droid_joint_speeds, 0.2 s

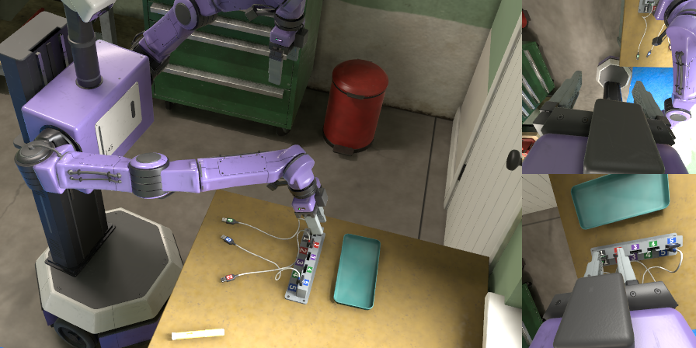R joints 103 -5 72 33 -54 -84 53, 716 -2 105, 39 6 -92, 16 -99 1, 30. L joints 149 -3 18 33 62 -159 83, 521 156 424, 0 0 -100, 0 -100 0, 94. Torso joints 568. Camera 959 -1032 1407, -25 63 -73, 90 43 6

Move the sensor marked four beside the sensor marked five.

[-0.07, -0.05, -0.12, 0.08, -0.07, 0.21, 0.04, 0.68, 0.01, 0.00, 0.00, 0.02, -0.02, 0.02, -0.02, 0.00, 0.000]
